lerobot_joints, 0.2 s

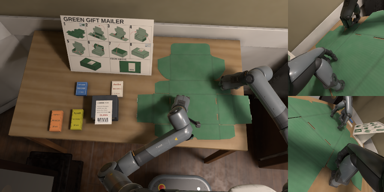R joints 38 39 -36 78 81 -68 -71, 623 -174 4, 18 -3 -98, -1 100 -4, 4, tips 17 17 109, 23 32 83, 6 44 75, -13 40 67. L joints 17 31 -50 114 6 -72 49, 502 48 17, 0 -1 -100, -97 24 0, 46, tips 17 -4 122, 27 -89 123, 6 -44 75, -13 -40 67. Torso joints 658. Base. Camera 124 204 1213, 35 2 -94, 3 -100 -2
{"right_j1.pos": 38.1, "right_j2.pos": 39.1, "right_j3.pos": -36.2, "right_j4.pos": 77.9, "right_j5.pos": 81.0, "right_j6.pos": -67.8, "right_j7.pos": -70.5, "right_grip.pos": 4, "right_thumb_x.pos": 17.4, "right_thumb_y.pos": 17.5, "right_thumb_z.pos": 109.1, "right_index_x.pos": 23.3, "right_index_y.pos": 32.4, "right_index_z.pos": 83.3, "right_middle_x.pos": 5.6, "right_middle_y.pos": 43.8, "right_middle_z.pos": 75.1, "right_ring_x.pos": -13.1, "right_ring_y.pos": 40.2, "right_ring_z.pos": 66.7, "left_j1.pos": 16.7, "left_j2.pos": 31.3, "left_j3.pos": -50.2, "left_j4.pos": 114.3, "left_j5.pos": 5.9, "left_j6.pos": -72.2, "left_j7.pos": 48.9, "left_grip.pos": 48, "left_thumb_x.pos": 16.8, "left_thumb_y.pos": -4.0, "left_thumb_z.pos": 121.9, "left_index_x.pos": 27.4, "left_index_y.pos": -88.9, "left_index_z.pos": 123.2, "left_middle_x.pos": 5.6, "left_middle_y.pos": -43.7, "left_middle_z.pos": 75.3, "left_ring_x.pos": -13.1, "left_ring_y.pos": -40.1, "left_ring_z.pos": 66.7, "t1.pos": 658.4, "forward.pos": 0.0, "left.pos": 0.0, "turn_left.pos": 0.0}

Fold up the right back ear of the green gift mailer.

{"right_j1.pos": 40.3, "right_j2.pos": 39.4, "right_j3.pos": -39.3, "right_j4.pos": 79.8, "right_j5.pos": 76.4, "right_j6.pos": -69.5, "right_j7.pos": -65.3, "right_grip.pos": 2, "right_thumb_x.pos": 17.3, "right_thumb_y.pos": 20.1, "right_thumb_z.pos": 108.1, "right_index_x.pos": 23.6, "right_index_y.pos": 32.2, "right_index_z.pos": 83.9, "right_middle_x.pos": 5.6, "right_middle_y.pos": 43.8, "right_middle_z.pos": 75.2, "right_ring_x.pos": -13.1, "right_ring_y.pos": 40.2, "right_ring_z.pos": 67.1, "left_j1.pos": 15.4, "left_j2.pos": 31.3, "left_j3.pos": -51.0, "left_j4.pos": 113.0, "left_j5.pos": 3.4, "left_j6.pos": -69.6, "left_j7.pos": 50.0, "left_grip.pos": 47, "left_thumb_x.pos": 21.2, "left_thumb_y.pos": -4.8, "left_thumb_z.pos": 122.0, "left_index_x.pos": 27.4, "left_index_y.pos": -88.8, "left_index_z.pos": 122.6, "left_middle_x.pos": 5.6, "left_middle_y.pos": -43.7, "left_middle_z.pos": 75.1, "left_ring_x.pos": -12.6, "left_ring_y.pos": -39.4, "left_ring_z.pos": 67.4, "t1.pos": 657.7, "forward.pos": 0.0, "left.pos": 0.0, "turn_left.pos": 0.0}
